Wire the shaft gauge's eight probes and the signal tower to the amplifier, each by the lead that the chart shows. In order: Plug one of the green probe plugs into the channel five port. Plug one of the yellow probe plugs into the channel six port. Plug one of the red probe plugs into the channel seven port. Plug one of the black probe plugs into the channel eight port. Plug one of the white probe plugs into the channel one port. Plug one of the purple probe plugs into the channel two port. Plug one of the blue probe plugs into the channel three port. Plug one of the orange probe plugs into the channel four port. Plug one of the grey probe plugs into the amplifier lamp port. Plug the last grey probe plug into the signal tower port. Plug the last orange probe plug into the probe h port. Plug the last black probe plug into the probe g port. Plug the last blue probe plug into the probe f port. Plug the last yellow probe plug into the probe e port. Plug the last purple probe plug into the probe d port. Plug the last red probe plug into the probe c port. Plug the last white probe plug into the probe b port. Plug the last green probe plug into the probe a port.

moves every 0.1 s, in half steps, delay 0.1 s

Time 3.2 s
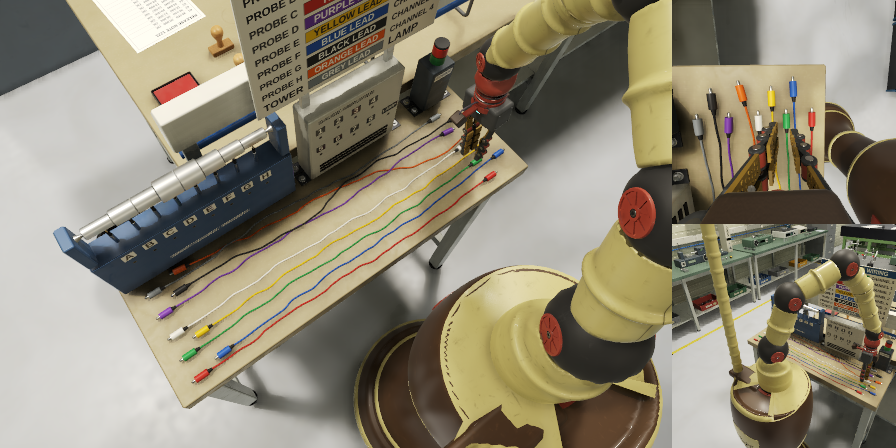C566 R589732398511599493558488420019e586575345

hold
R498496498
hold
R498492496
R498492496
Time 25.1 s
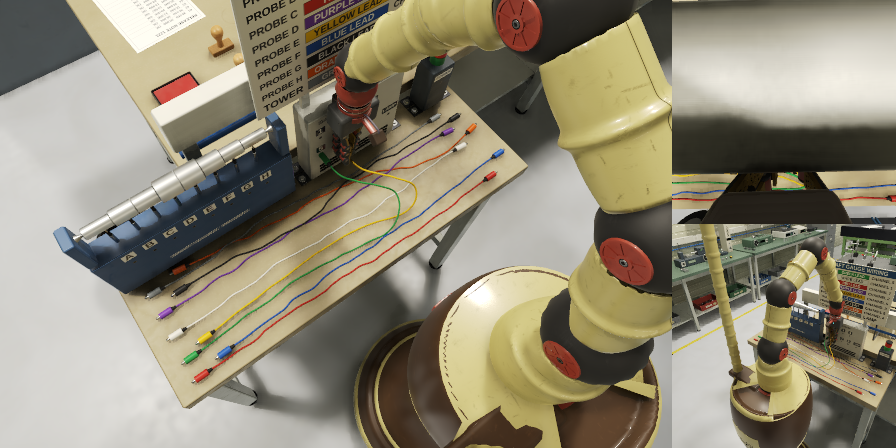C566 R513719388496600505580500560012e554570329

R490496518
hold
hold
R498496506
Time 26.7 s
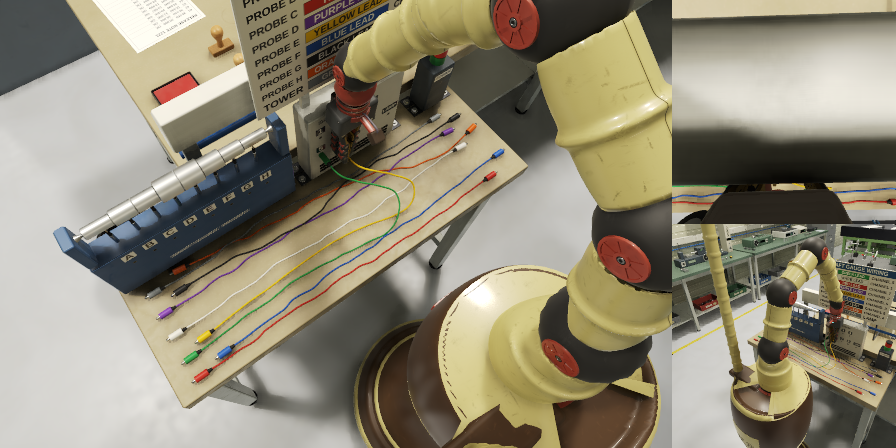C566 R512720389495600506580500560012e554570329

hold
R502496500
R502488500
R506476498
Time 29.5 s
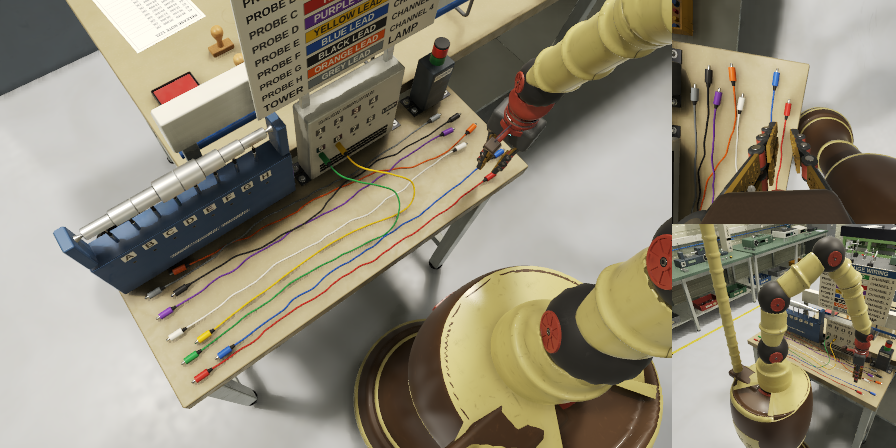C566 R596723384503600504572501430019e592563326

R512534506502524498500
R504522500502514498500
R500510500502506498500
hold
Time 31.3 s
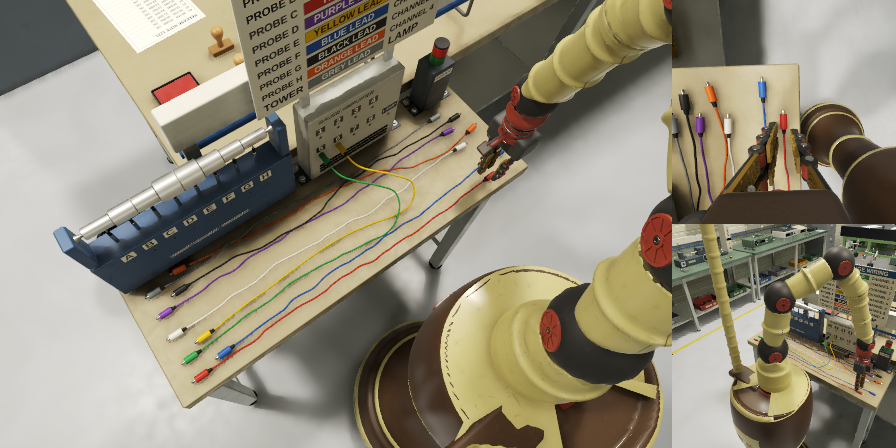C566 R599734385504600504559500419019e594571335

R502528498
R502520498
R500514498
R500508498
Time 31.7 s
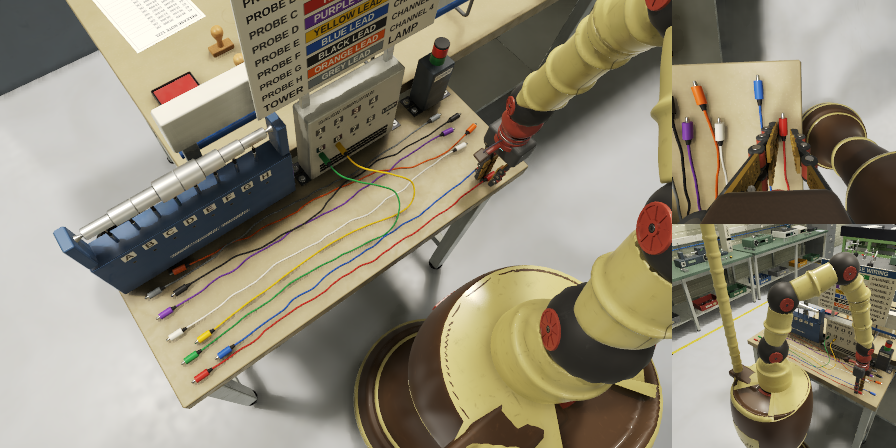C566 R599740385504600504559500419019e594575340

R500502498
hold
R500498498502500500481
hold
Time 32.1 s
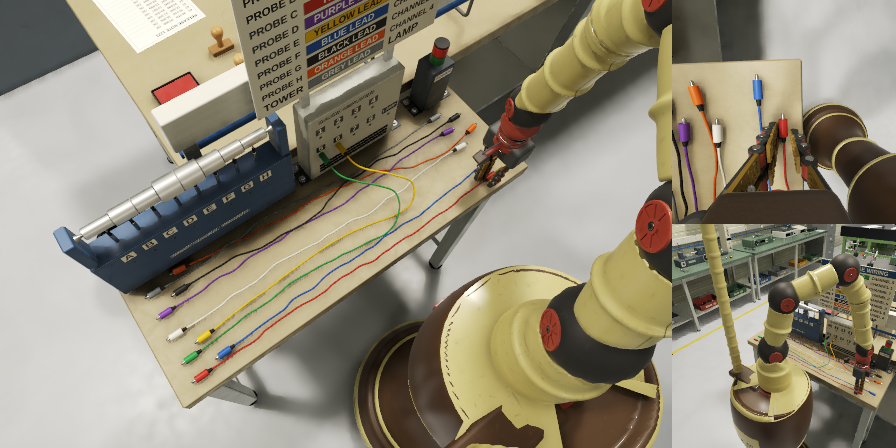C566 R599741385504600504559501419019e594576341

hold
hold
hold
hold
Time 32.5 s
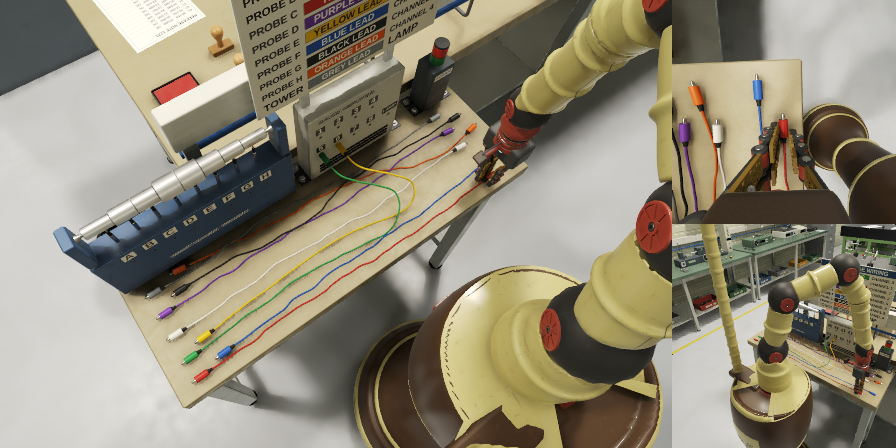C566 R599742385504600504559501419013e594576341

hold
hold
hold
hold
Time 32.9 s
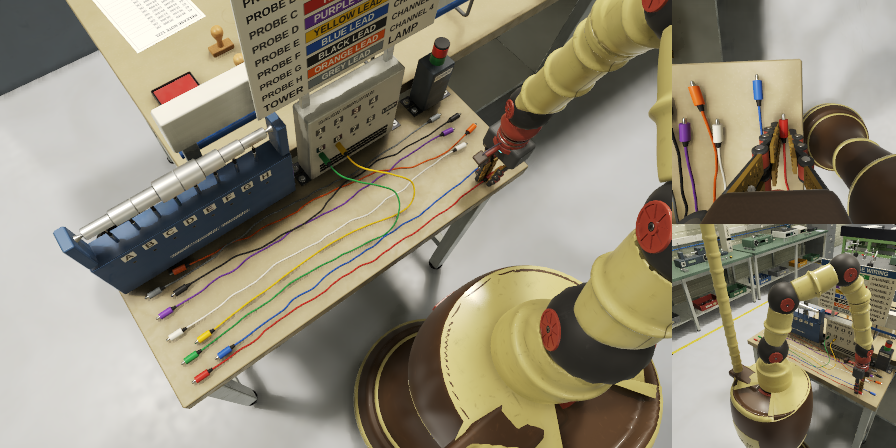C566 R599742385504600504559501419012e594576341

R498484496
R496470496500498500500
R494454496500486500500
R488444494500476500500
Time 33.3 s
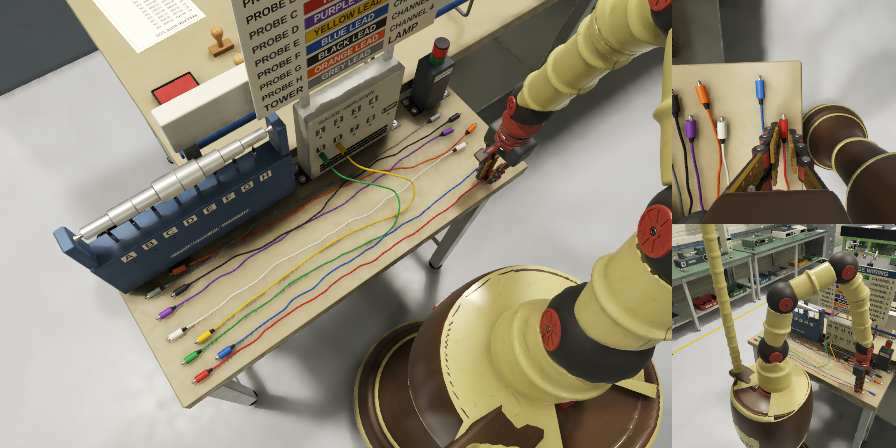C566 R599738385504600505560501420012e594574339

R482438494500470500500
R476436491498466498500
R468436493498464500500
R462440495498462500500
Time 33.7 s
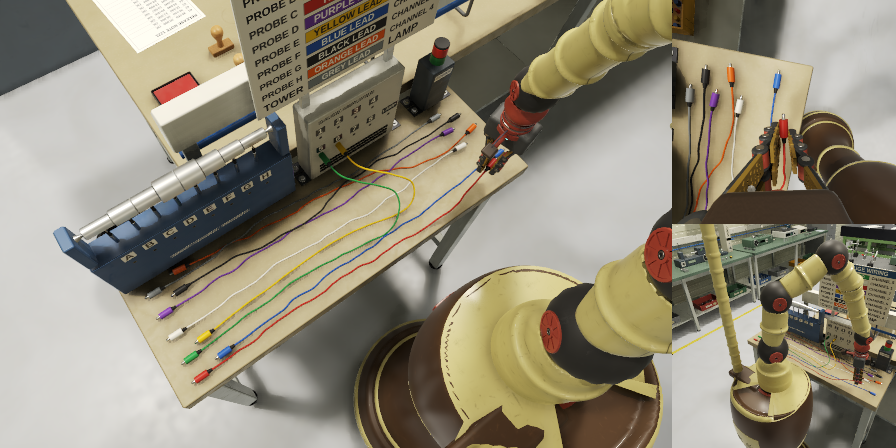C566 R594724384504600506578500437012e592566330

R456444495500462500500
R452450493500464500500
R448454495500464502500
R444460497498464502500
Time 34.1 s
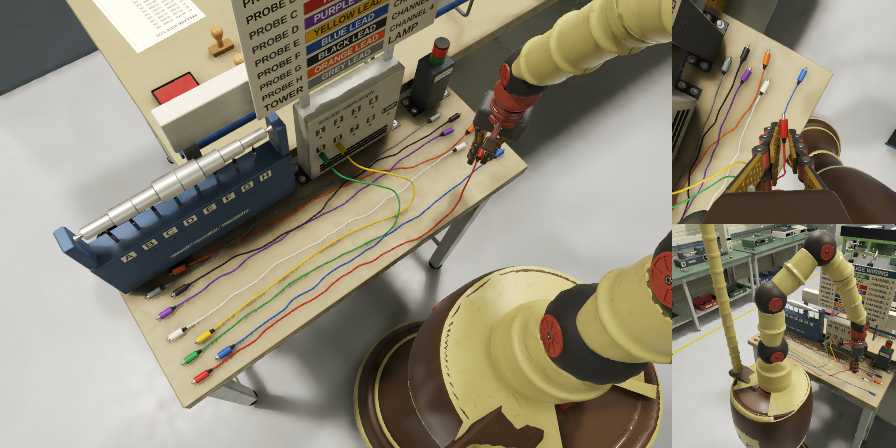C566 R584713383503600507592500461012e588559320

R440464501498464502500
R436470503500464502500
R434478503500464500500
R434482505500464500500
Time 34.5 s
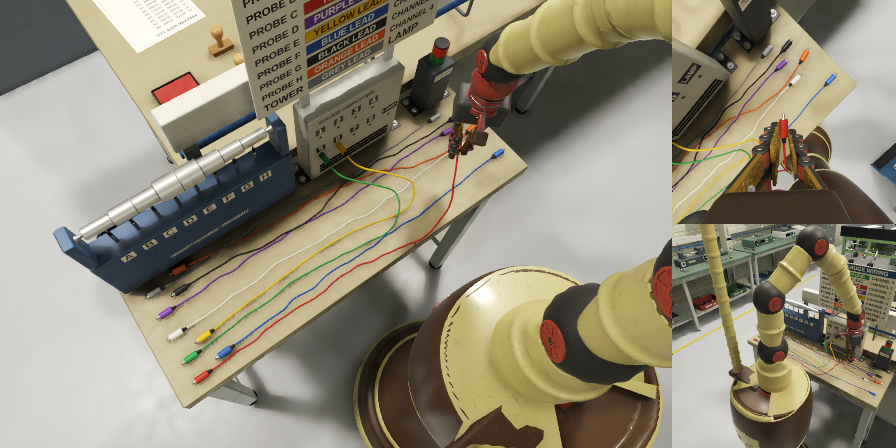C566 R571706384501600507599500488012e584556315

R432488504500464502500
R432492506500464502500
R432498506500464502500
R432502506500462502500
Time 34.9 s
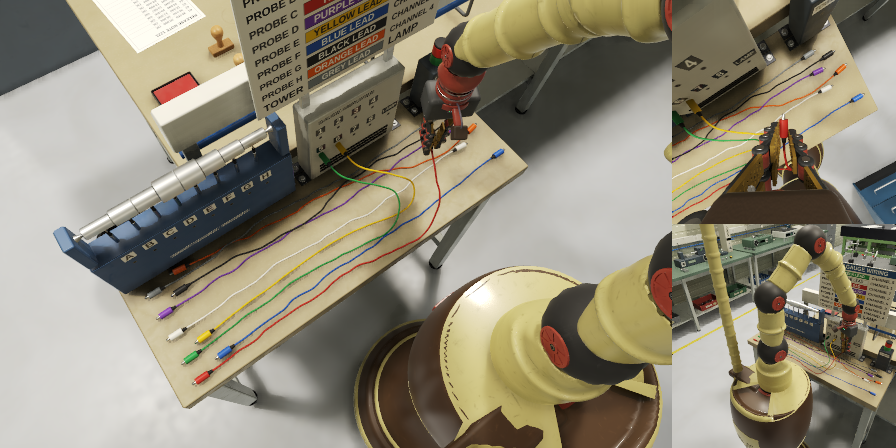C566 R556704385500600507599499515012e578556315

R434506509500464502500
R436510507500464502500
R436514507500464502500
R438520507500464502500
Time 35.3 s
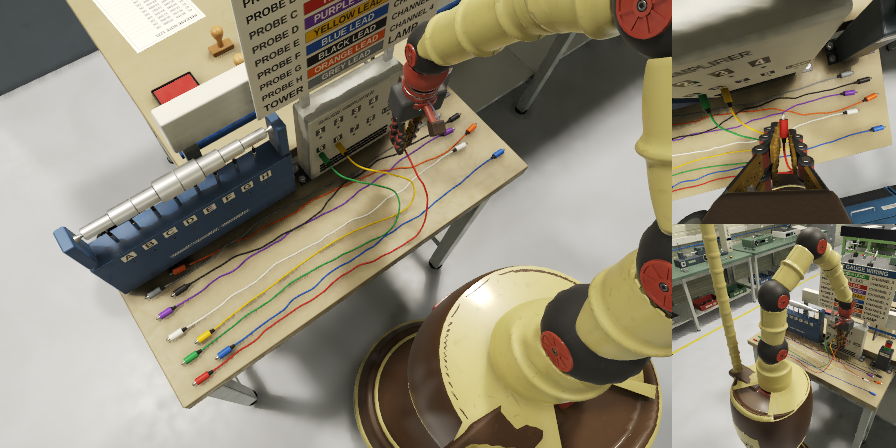C566 R541707387498600506591499542012e572558319

R442528509500470502500
R448534511502478502500
R460536511
R474532511
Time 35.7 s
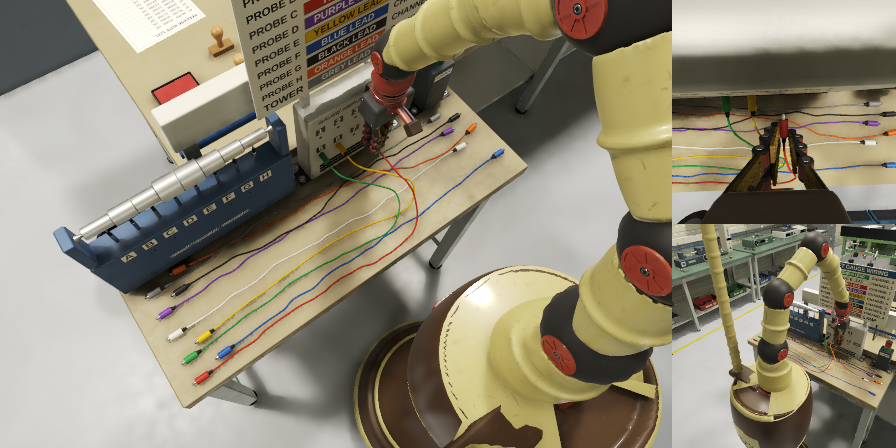C566 R528714389497600505580499560012e564564325

R486526510500500502500
R496516506
R500506502
hold
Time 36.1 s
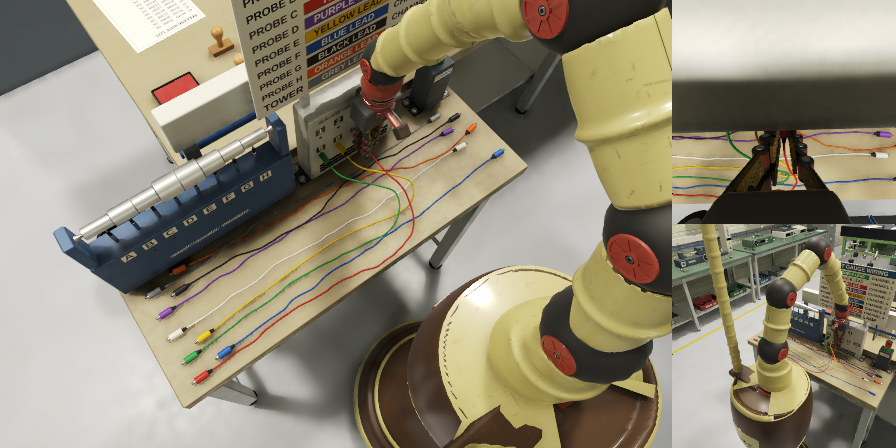C566 R525719391496600505580500560012e560568330

hold
hold
hold
R504498500
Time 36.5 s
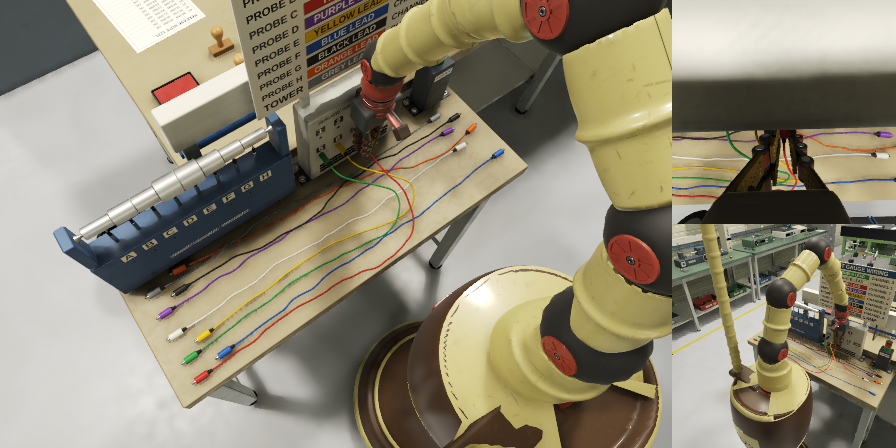C566 R525719391496600506580500560012e560568330

hold
R504498500
hold
hold
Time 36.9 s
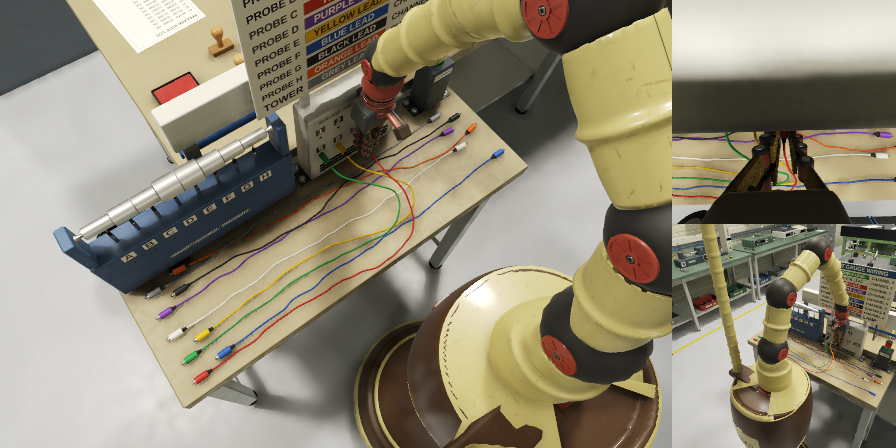C566 R525720391496600505580500560012e560569330

hold
hold
hold
hold
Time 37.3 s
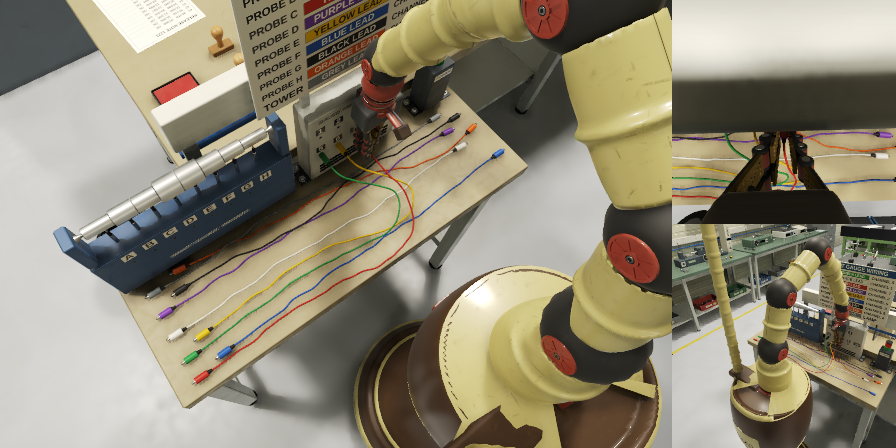C566 R525720392496600505580500560012e560569330

hold
hold
hold
hold
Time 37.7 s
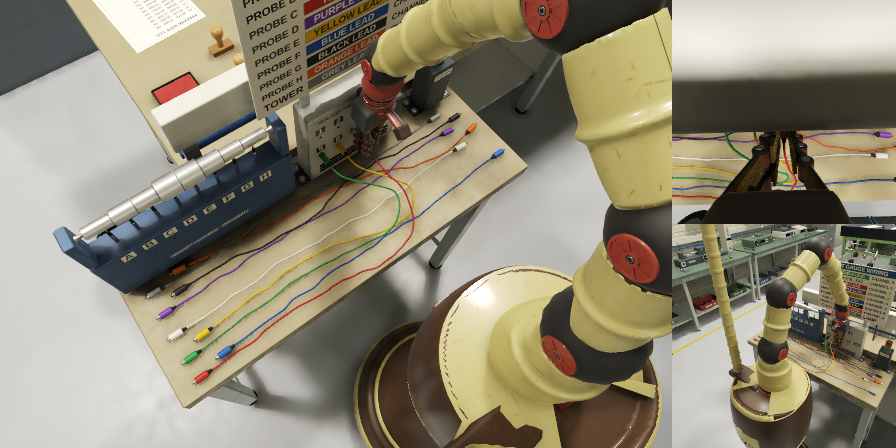C566 R525720391496600505580500560012e560569330

R498496504
R494496508
R494496510
R494498510
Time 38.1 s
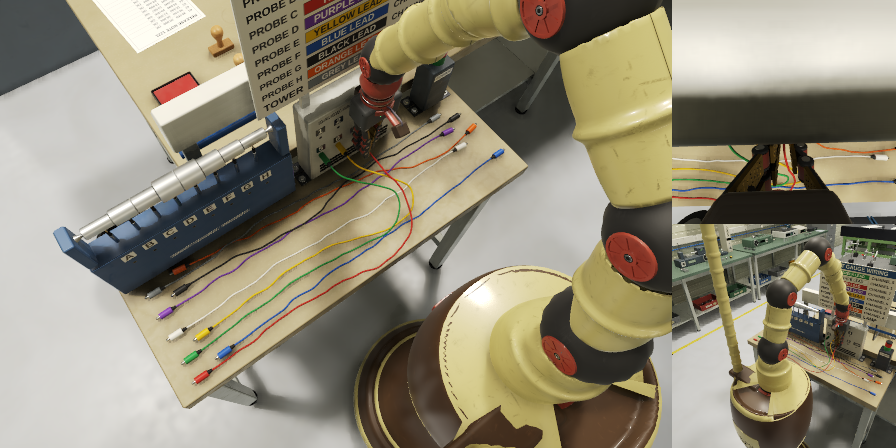C566 R524719393496600505580500560012e560569331

R494496510
R494496510
R494496512
R492496516
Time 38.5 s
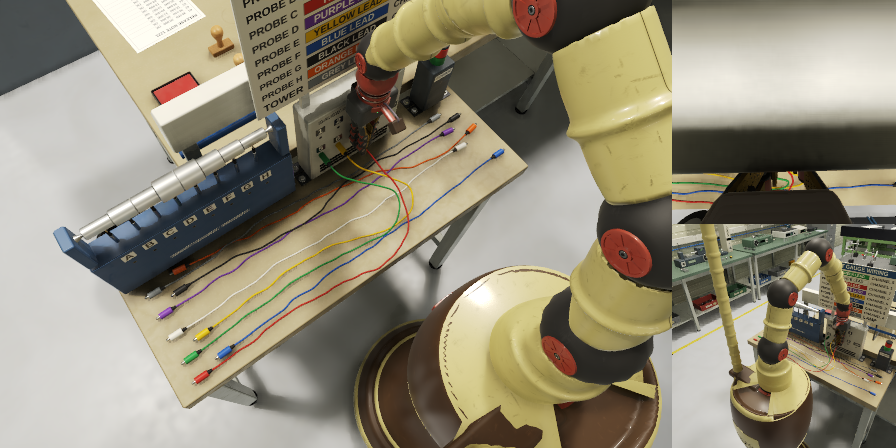C566 R523719395496600505580500560012e559570332

R490496518
R490498518
R492498516
R494498512
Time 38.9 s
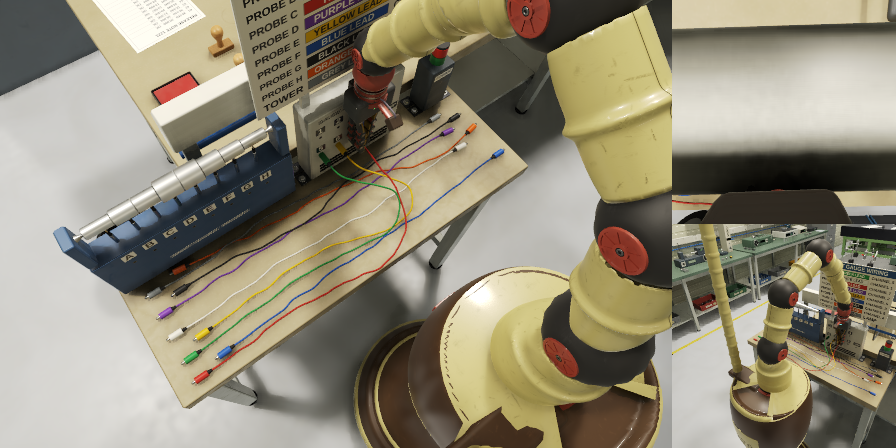C566 R522719396497600504580500560012e558571334

R496498508
R500498502
R502498498
R504498496502500502500
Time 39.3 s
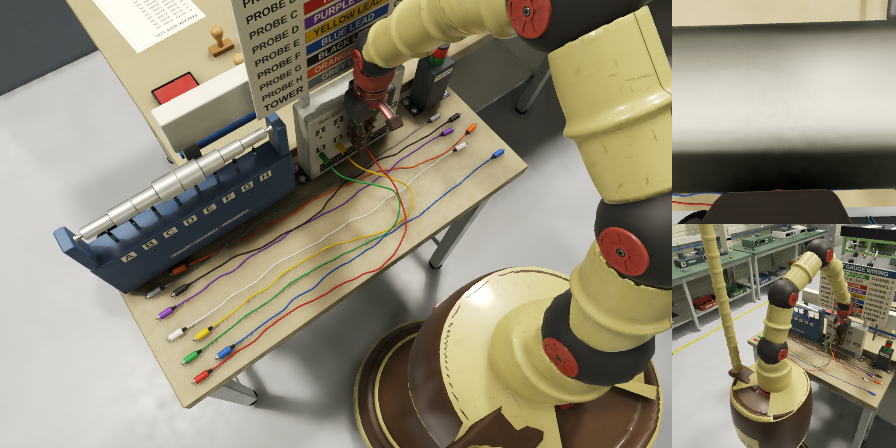C566 R522720396496600505580500560012e558571334

hold
R504496496
hold
hold
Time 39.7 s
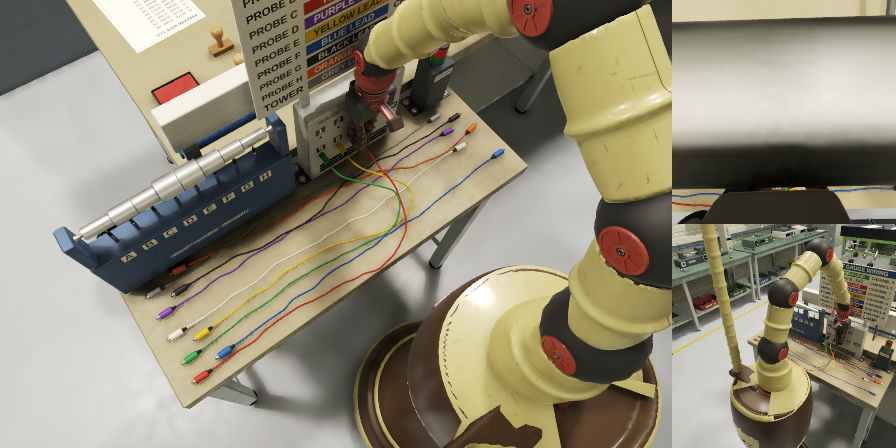C566 R522720396496600505580500560012e558570333

R504496496500500500514
R504496496500500500507
hold
hold
hold
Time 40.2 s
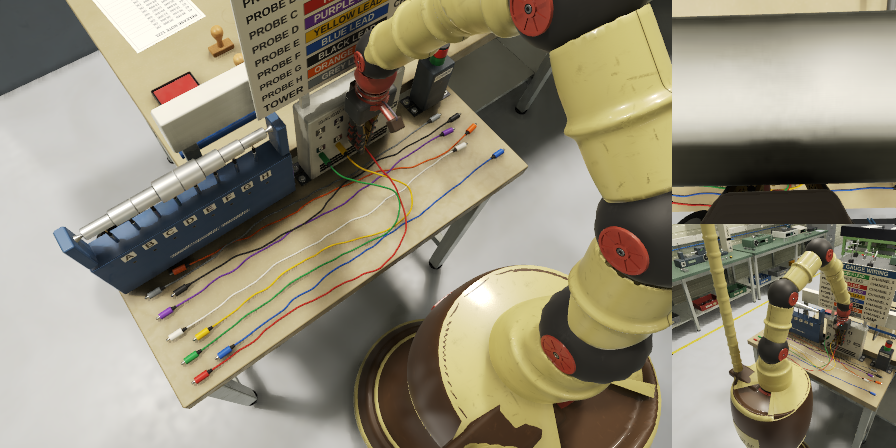C566 R522720395496600505580500560017e559570333

hold
R502492500
R504482498
R512470494500502500500
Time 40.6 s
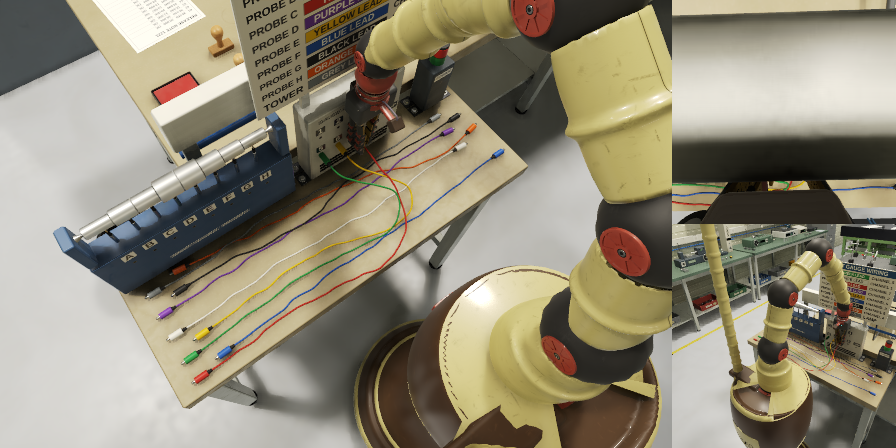C566 R522719396496600505580500560019e559570332

R522460490500506500500
R534458493500514500500
R548464495500524500500
R558476497500532500500
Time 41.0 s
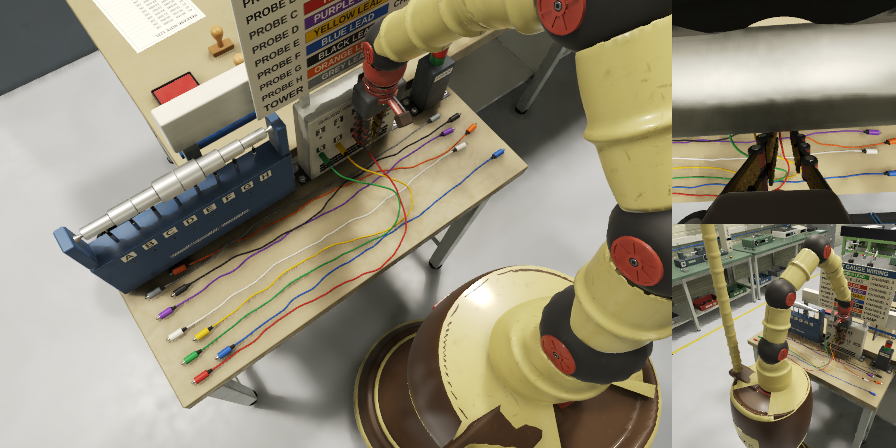C566 R526712394496600506583500556019e563565328

R562486503500536500500
R562496509498538500500
R562500517498538500500
R560504521500536498500
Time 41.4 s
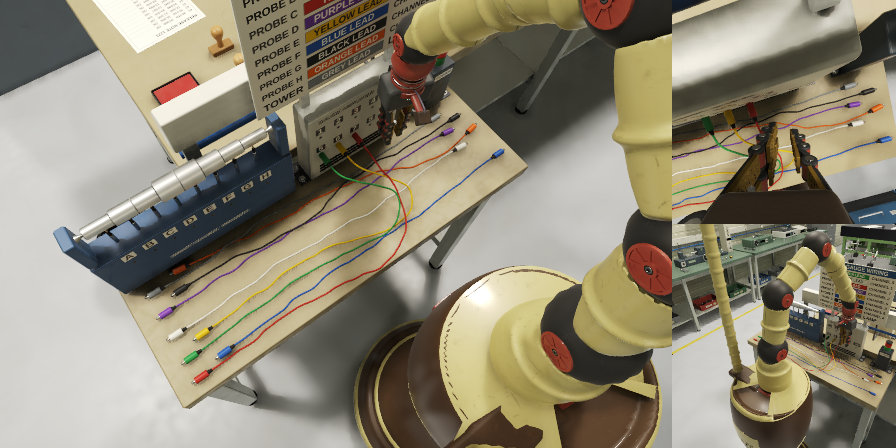C566 R539709395497600506595501532019e569562326

R557504525500536498500
R555506527500536500500
R553506531500536500500
R551508531500536498500
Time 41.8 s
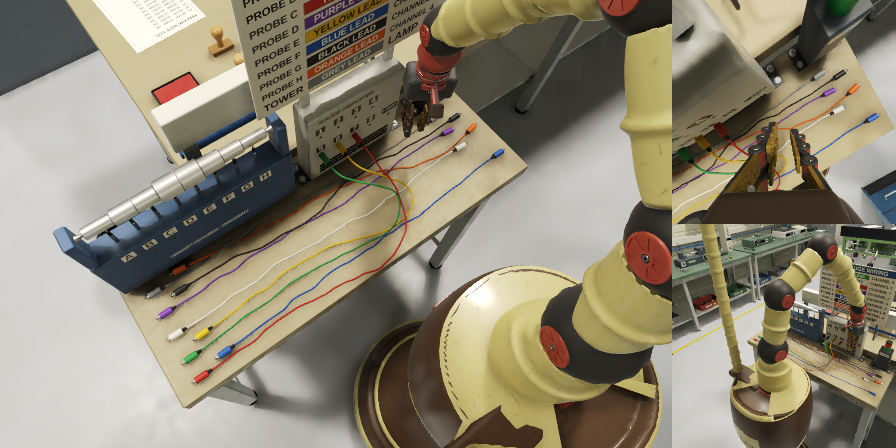C566 R552711401499600506600501505019e574563330

R549510533500536498500
R547512537502536498500
R547512537502536498500
R545512539502536500500
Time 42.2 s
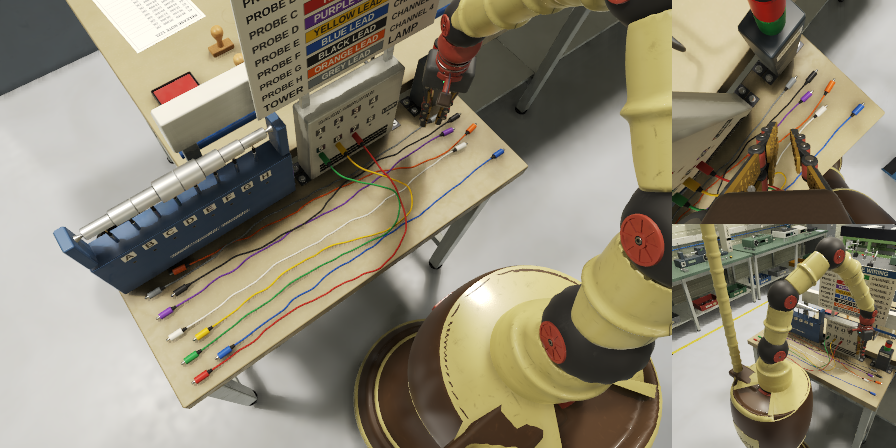C566 R563713409501600506597501477019e578567336

R543512539500536500500
R541514541500536498500
R539518541502536498500
R535524539502536500500
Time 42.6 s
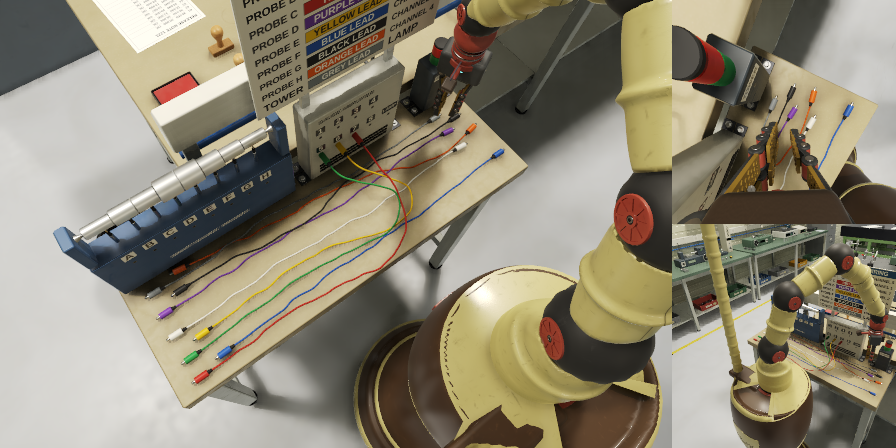C566 R573717418502600505587500451019e582572343

R533530535502536500500
R525536529502536498500
R516536518502534498500
R508530508502528500500
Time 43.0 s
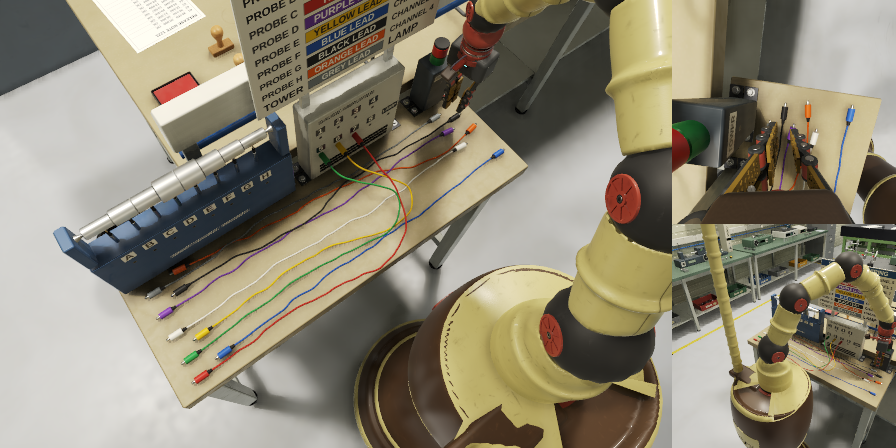C566 R580724427504600504570500429019e584579351

R504520502502516500500
R502508500502506500500
R500502496500502500500
hold
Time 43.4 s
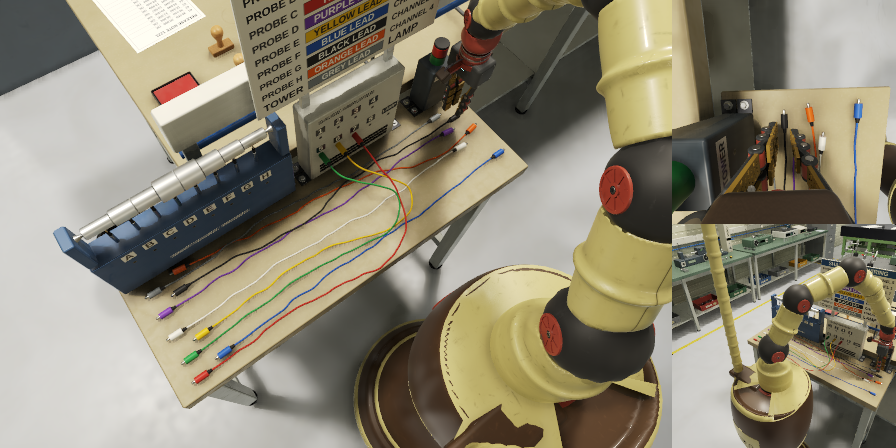C566 R581730428504600504560501420019e585583355

hold
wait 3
R498496496
hold
R498496496
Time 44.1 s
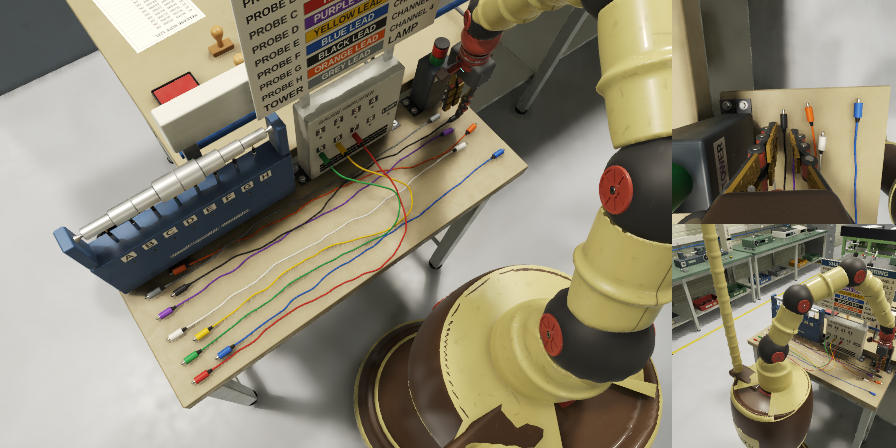C566 R581730428504600504559501420019e584583355

hold
hold
R504504500
R508514502
R508524502500500498500
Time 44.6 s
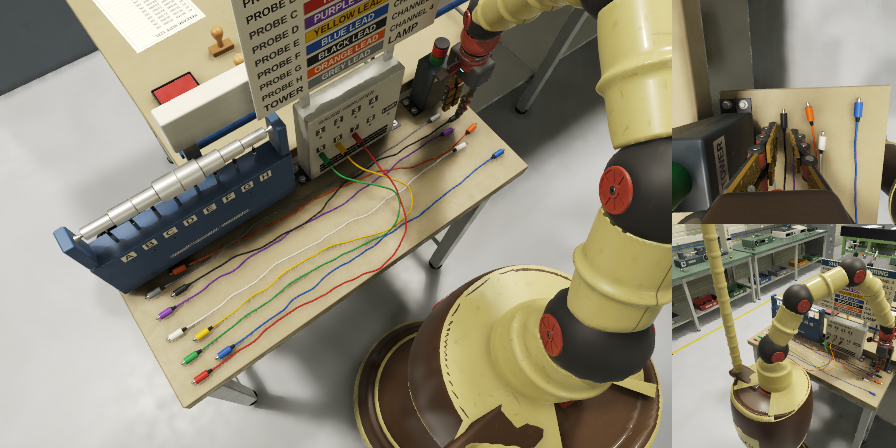C566 R581731428504600504559501420019e584584355

R508526504
R504528502
R502528498502500500500
R498522494
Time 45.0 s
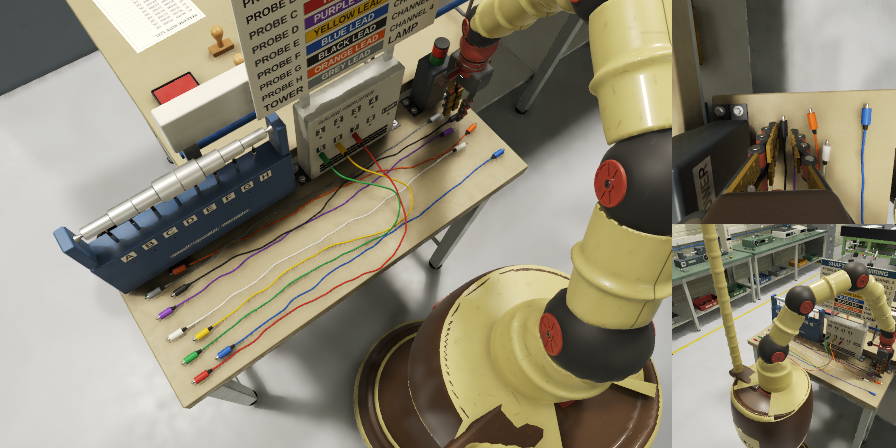C566 R583737429505600503559500420019e585588358

R496512494
R492504494
R492500494
hold
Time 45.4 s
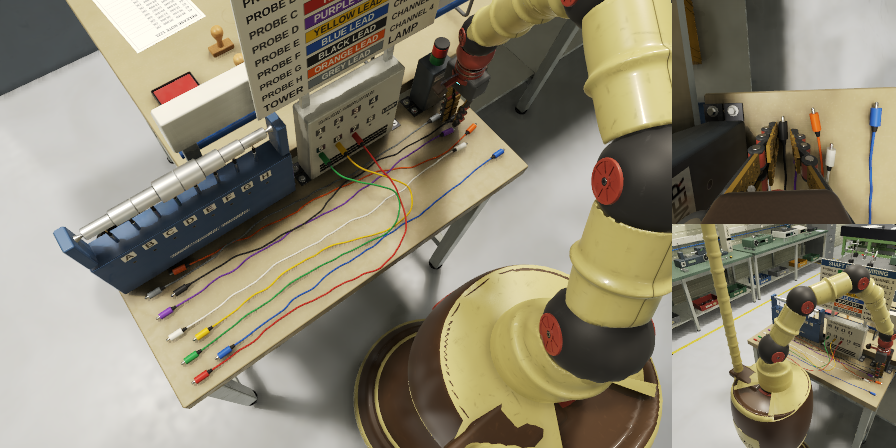C566 R582741429505600504559500420019e584590360

hold
R500496496500500500481
hold
hold
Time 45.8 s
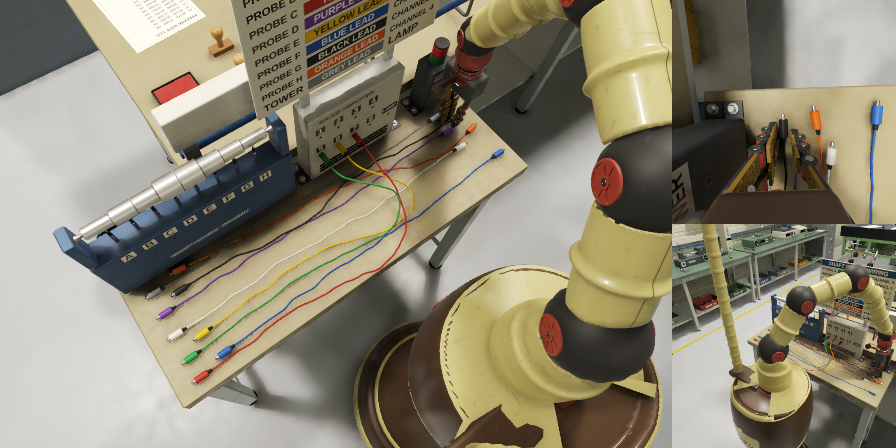C566 R581741428505600504559500420019e584590360

hold
hold
hold
hold
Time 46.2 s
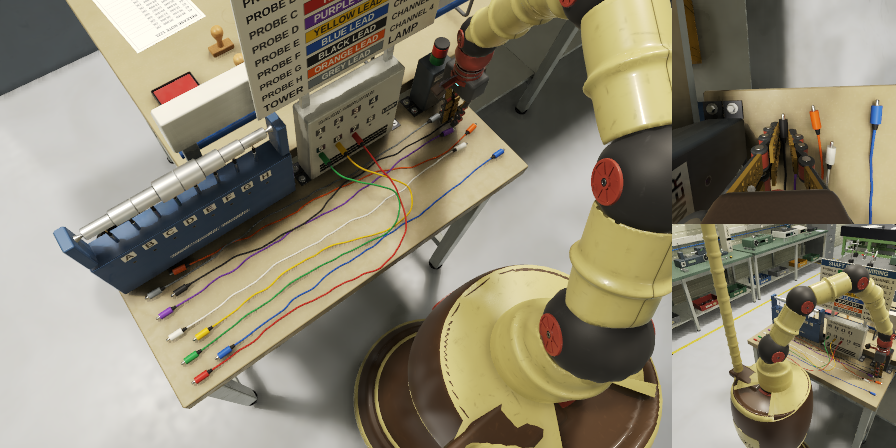C566 R581741428505600504559500420013e584590360

hold
hold
hold
hold
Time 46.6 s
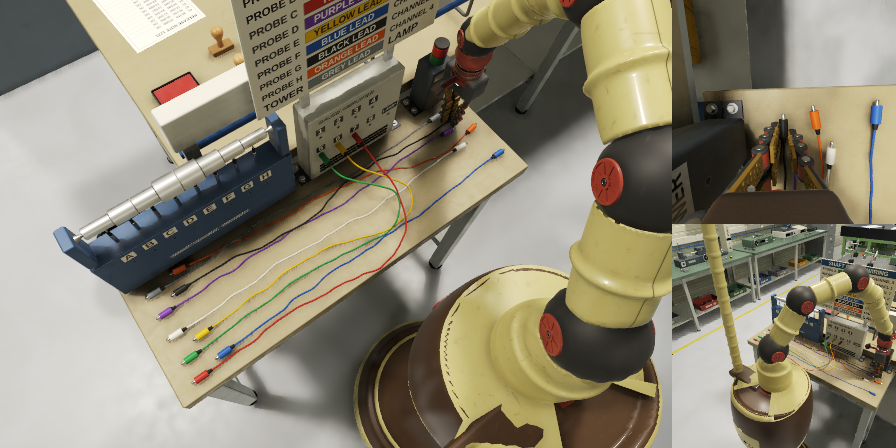C566 R581741428505600504559500420012e584590360

hold
R498486498
R498474496500498500500
R496460492500488500500
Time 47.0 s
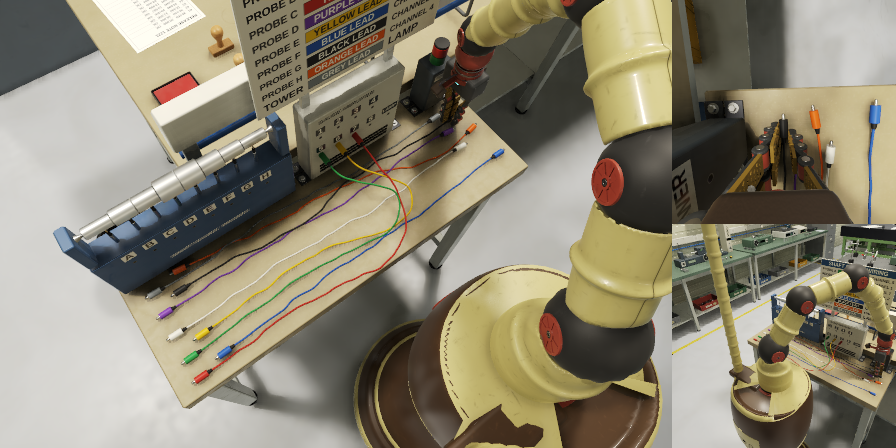C566 R581740428505600504560500420012e584590359

R494452488500478500500
R492442488500470500500
R490442482500464500500
R488442478500462500500
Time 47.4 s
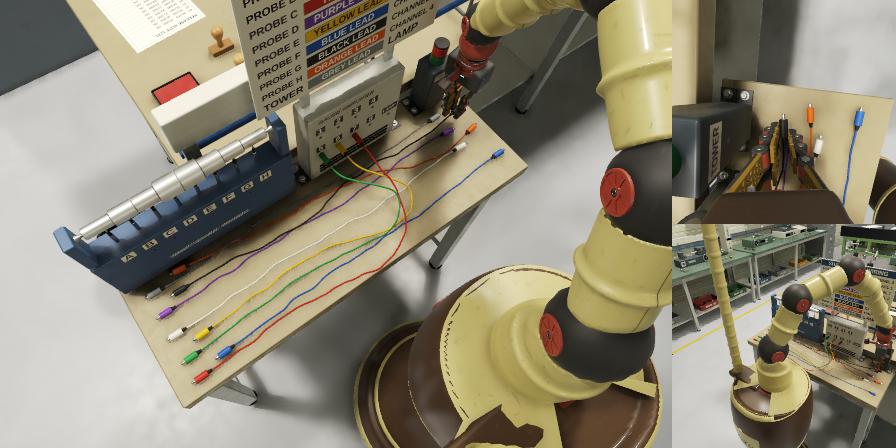C566 R580729426504600506573501432012e584583354

R485444472498464500500
R483446470498464500500
R481450468500464500500
R479454464500464500500
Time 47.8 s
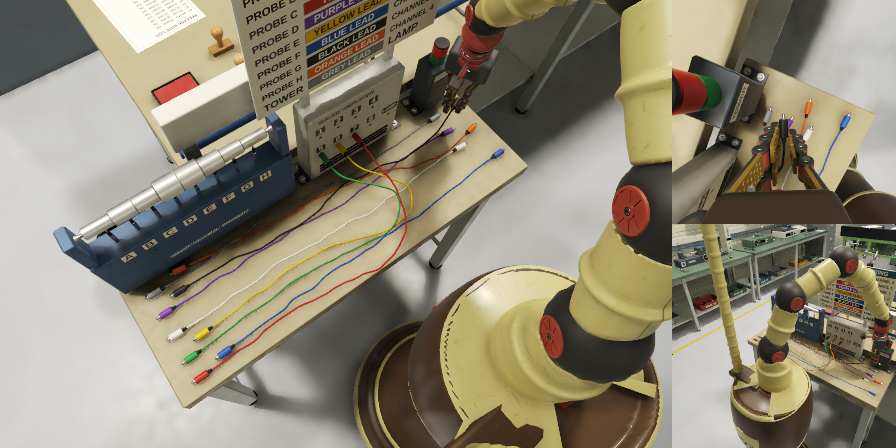C566 R577718420503600507590500455012e583574345

R475456461498464500500
R471460459498462500500
R469464459498462500500
R465470457500464500500
